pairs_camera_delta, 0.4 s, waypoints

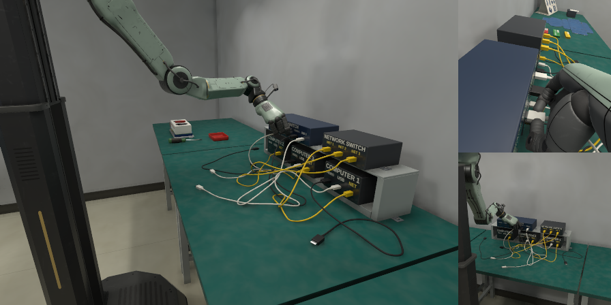R 235 -73 1089, 46 82 34, 18 29 -94, 1, tips 19 44 127, 24 72 131, 8 55 75, -14 52 67. Base. Camera 1211, -2 -95 -30

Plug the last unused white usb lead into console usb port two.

position x=+12 y=-2 z=+6 rotation rx=+0.3 ry=+1.7 rz=-0.2 grip=-1 thumb thumb_x=+7 thumb_y=+23 thumb_z=-14 index index_x=+5 index_y=-25 index_z=-16 middle middle_x=+0 middle_y=+0 middle_z=+0 ring ring_x=+0 ring_y=-1 ring_z=+0 | base forward=+0 left=+0 turn_left=+0.0
